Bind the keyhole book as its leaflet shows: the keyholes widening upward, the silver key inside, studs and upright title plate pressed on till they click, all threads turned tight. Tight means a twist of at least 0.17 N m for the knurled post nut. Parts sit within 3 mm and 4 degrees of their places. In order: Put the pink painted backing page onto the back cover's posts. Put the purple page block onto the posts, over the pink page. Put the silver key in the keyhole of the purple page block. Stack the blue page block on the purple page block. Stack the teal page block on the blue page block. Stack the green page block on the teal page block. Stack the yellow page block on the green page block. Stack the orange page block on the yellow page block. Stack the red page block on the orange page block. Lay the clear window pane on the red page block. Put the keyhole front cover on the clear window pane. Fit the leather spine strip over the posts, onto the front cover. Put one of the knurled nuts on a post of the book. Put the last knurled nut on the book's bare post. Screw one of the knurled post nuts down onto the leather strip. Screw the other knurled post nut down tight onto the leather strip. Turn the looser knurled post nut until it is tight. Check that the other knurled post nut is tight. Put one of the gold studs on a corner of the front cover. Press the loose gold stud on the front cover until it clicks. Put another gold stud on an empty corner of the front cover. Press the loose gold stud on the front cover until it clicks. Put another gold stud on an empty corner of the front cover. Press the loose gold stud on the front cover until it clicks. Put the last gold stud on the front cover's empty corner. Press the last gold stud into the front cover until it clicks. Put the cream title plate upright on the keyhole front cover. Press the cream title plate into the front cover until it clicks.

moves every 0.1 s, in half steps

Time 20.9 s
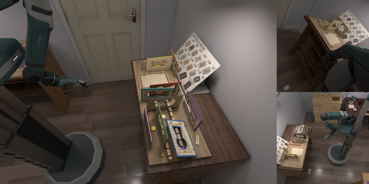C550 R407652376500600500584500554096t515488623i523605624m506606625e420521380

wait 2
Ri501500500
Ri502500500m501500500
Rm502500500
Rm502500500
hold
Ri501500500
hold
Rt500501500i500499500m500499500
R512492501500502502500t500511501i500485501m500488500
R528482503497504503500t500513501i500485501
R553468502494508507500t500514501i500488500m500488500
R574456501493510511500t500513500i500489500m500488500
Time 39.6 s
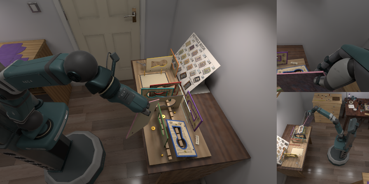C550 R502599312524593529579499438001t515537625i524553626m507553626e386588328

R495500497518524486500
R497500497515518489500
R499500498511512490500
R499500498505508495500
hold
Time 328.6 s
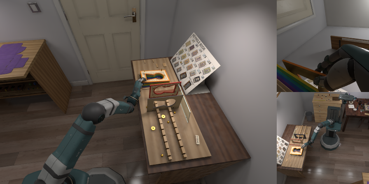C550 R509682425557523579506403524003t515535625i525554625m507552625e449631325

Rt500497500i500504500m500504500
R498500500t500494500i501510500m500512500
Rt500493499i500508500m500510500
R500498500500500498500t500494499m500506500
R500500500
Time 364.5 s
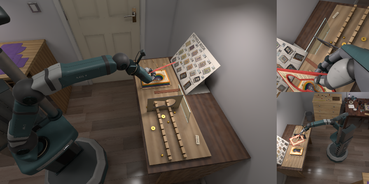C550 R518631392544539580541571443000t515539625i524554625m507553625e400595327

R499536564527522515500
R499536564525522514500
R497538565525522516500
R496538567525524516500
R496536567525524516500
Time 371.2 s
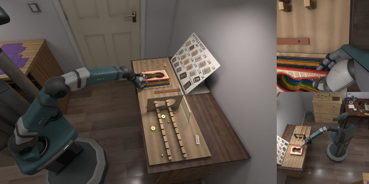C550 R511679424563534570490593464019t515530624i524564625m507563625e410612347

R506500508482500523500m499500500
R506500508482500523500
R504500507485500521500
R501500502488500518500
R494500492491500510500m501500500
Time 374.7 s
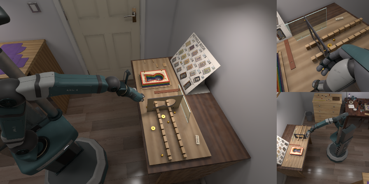C550 R498660376513570570574541446021t515529624i524564625m507565625e391588321

R488486462479472483500
R486486462479474483500
R486486464479474485500
R486486466479474485500
R487488468479476485500
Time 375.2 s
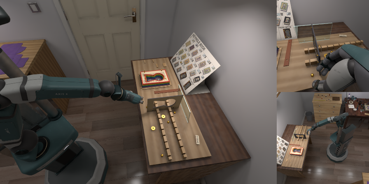C550 R494657366509581558590518460021t515529624i524564625m507565625e384585316

R489490477484482488500
R492492484490488491500
R496498491493494496500
hold
R500500500500500500500
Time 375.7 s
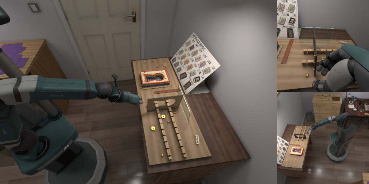C550 R493656363509585552594511467021t515529624i524564625m507565625e381584315

hold
hold
B509500500
B525500501
B540500501
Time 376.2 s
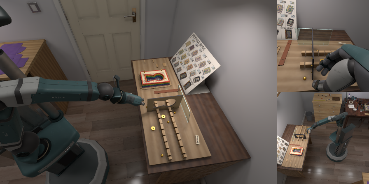C550 R498656359509585552594511467021t515529624i524564625m507565625e384584312

B549500500
B550500500
B544500500
B532500500
B516500500
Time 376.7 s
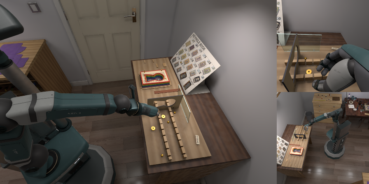C550 R515656345508585553594511467021t515529624i524564625m507565625e401584297

hold
hold
hold
hold
R521498505497496497500
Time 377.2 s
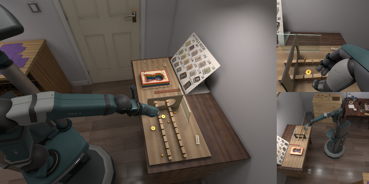C550 R515656345509585552594511467021t515529624i524564625m507565625e402584296

R545494509491490494500
R573494511484484490500
R593492514480478487500
R603492514479478485500
R608490513479478485500
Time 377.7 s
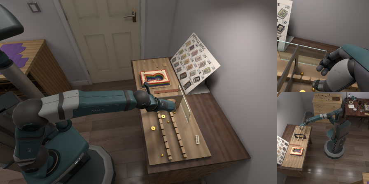C550 R537654348509591540599497483021t515529624i524564625m507565625e418591301

R608490511477476484500
R609490509477476482500
R605492507477478482500
R598492505479480485500
R577492504484486488500
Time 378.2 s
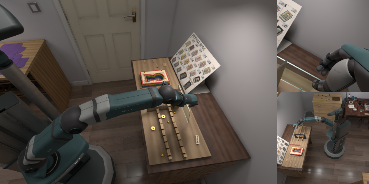C550 R564652350515596522598484505021t515529624i524564625m507565625e442611307

R555496503490490491500
R529496501496494493500
R510498500499498496500
hold
hold
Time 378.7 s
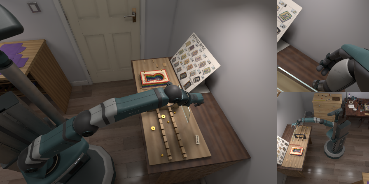C550 R570651350518596520598480509021t515529624i524564625m507565625e449621309

hold
hold
R500500498
hold
R500500498
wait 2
R500518500t500499500i500501500m500501500
R498536501
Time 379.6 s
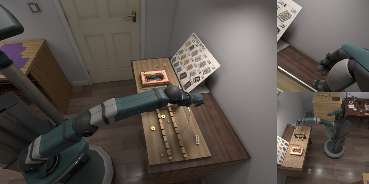C550 R570652350518596520598480509021t515529624i524565625m507565625e449621309

R498544501
R498542501
R498538500
R500530500
R500526500
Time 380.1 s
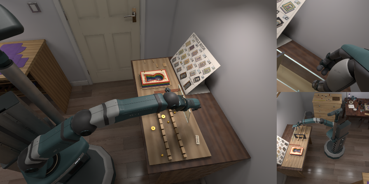C550 R570663350518596520598480509022t515528624i524565625m507566625e448619308

R498526500
hold
R500504500
hold
Rt500504500i500496500m500495500
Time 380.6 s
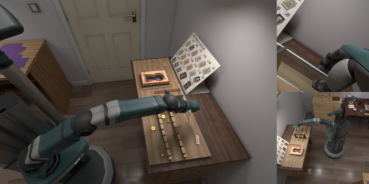C550 R570666350518596520598480509022t515528624i524565625m507566625e448619309

hold
Rt500504500i500496500m500495500
Rt500504500i500496500m500495500
Ri500496500m500495500
Rt500504500i500495500m500495500
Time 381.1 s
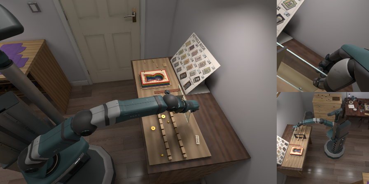C550 R570666350518596520598480509009t515534624i524559625m507557626e448619309

Rt500504500i500495500m500494500
Rt500504500i500495500m500494500
Rt500504500i500495500m500499499
Rt500503499i500499499m499498498
Rt501510496i499497498m499494497
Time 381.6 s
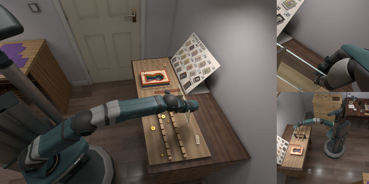C550 R570666350518596520598480509001t515538625i524553626m507553625e448619309

Rt502516494i498494497m499490496
Rt502517493i498492497m499490495
Rt502517493m499490495
hold
hold
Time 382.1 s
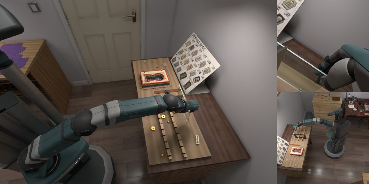C550 R570666350518596520598480509000t515539624i524552625m507552625e448620309

R515490499
R529482501
R529472501
R516458500
R499444498
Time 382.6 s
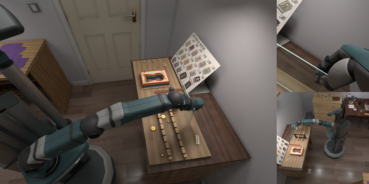C550 R575660350518596519598480509000t516540623i524553625m507552625e453630310

R483436494
R469416491
R458404488
R454398485
R452398485
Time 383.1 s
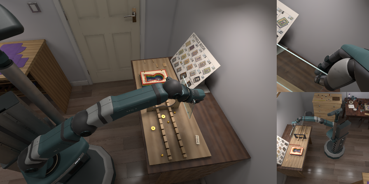C550 R566638348518596519598480509000t516540623i524553625m507552625e447618308

R448400486
R440404484
R427414479500500500500
R418424474
R410432472
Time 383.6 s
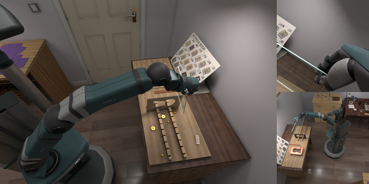C550 R549615342519596519597479509000t516539624i524553625m507551625e431600303

R410438472501502502500
R411442475
R415446476t500517493
R431456479
R452470486
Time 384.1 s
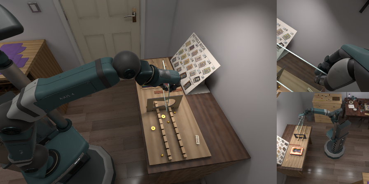C550 R527600335519596520598479508000t516539624i524553625m507551625e409586297

R479486495
R494494499
hold
hold
hold
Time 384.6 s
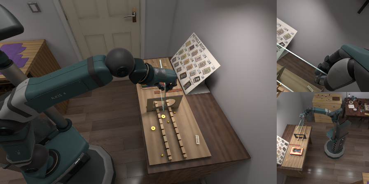C550 R524599334518596519598480508000t516539624i524553625m507551625e407585296

hold
Rt499513496i499494498m499494498
Rt499510497i499496498m499496498
Rt499508498i499497499m499496499
Rt499506498m499497499
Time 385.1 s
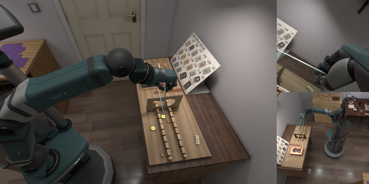C550 R524599334518596519598480508000t515539624i524553625m506552625e407585296

Rt500505498i499498499m500497499
hold
R498498500503504505500t501504498i500498499m500497498
R500498500508508510500m500498499
R502500500513516515500t500504499i500499500
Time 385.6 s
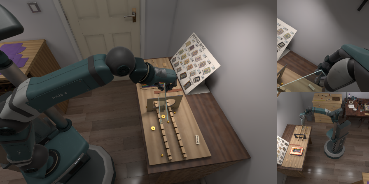C550 R524598334515596521599483504000t514538624i524553625m507552626e409586296

R502500500516520520500t500504499
R502500499518522519500
R500500498519524517500
R499498498519524509500
R499500498520522503500
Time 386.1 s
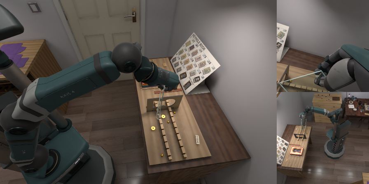C550 R524599335507593535598499482000t514538624i524554625m507552626e413588297

R496500499521522497500
R494500499522520493500
R497500497518516494500
R497500497514512495500t501503500
R500502498507506497500
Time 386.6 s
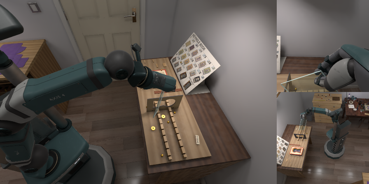C550 R524599335517586549594500466000t514537624i524554625m507552626e406585295

hold
Rt501505499m499497499
hold
R498498500t501507498i500497500
Rt502513495i499494498m500494497
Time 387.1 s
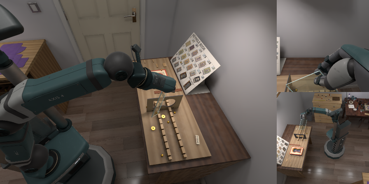C550 R524599335518585549594500466000t515538625i524554626m506552626e405585295

Rt502519492i498491496m499491495
Rt502520492m499490494
Ri498491496
Rm499490495
hold
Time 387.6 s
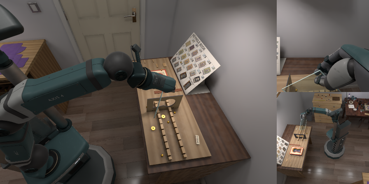C550 R524599335518585549594500466000t514539624i524552625m506551625e405585295

Rt503517494i498493498m500491496
Rt502514495i498495498m501492496
Rt502511497i498496499m500494497
Rt501509497i498497499
Rt501508498i499497499m499495498
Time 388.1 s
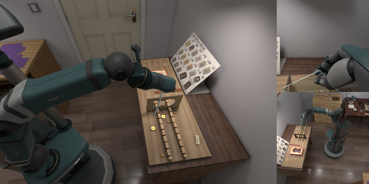C550 R524599335518585549594500466000t515538624i524553626m506551626e405585295

Rt501507498m500496498
Ri500497499
R498498500496496501500t501506498i500498499
R496498501491492504500
R494498501485486505500m499497498
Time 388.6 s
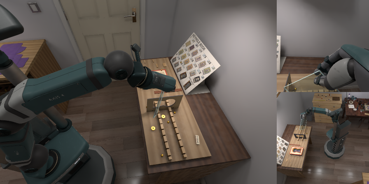C550 R523599335516587547595500468000t515538625i524553625m507551626e406585295

R494498501478480505500t501506498
R492498500476476507500
R492498500476476505500
R490498500476474505500m500497499
R487498501477474503500
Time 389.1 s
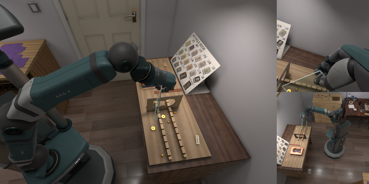C550 R521598334504596529599500489000t515538624i524553625m506552626e412588297

R489500502479474501500
R487498501479474501500m500496498
R488498499480472499500
R490500500480472499500
R488498499480472497500
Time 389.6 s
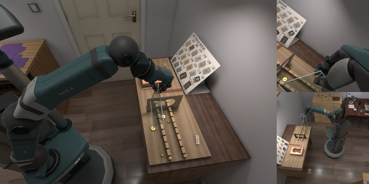C550 R518599333499599510599500514000t515538624i524553625m507552626e415589299

R488498499481472495500
R486498499482474496500
R488500499482476496500
R492500500486480497500
R494498501490486498500
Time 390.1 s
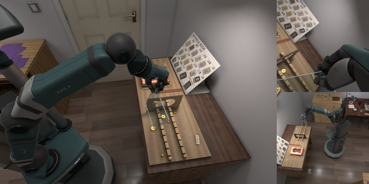C550 R515599332502600494593500537000t515538624i524553625m507552626e413588299

hold
R498500500498498500500
hold
hold
Rt501507498m499495498
